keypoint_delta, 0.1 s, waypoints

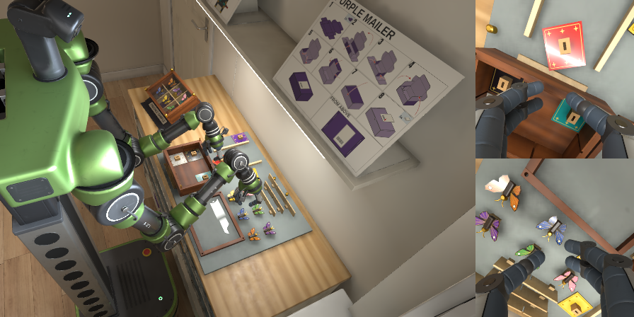R 156 1073 715, 0 100 -1, -94 0 34, 24, tips 0 -21 145, 12 20 147, -12 20 147. L 6 1080 960, -3 99 12, 70 11 -70, 28, tips 0 23 145, 12 -22 146, -12 -22 146. Base. Camera 1982, 8 75 66, 99 -11 0

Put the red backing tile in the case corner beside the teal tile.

R500500500504500498496501502t500500500i500500499m500500499 L527513522500500502486498498t500500500i500500500m500500500 B500500500
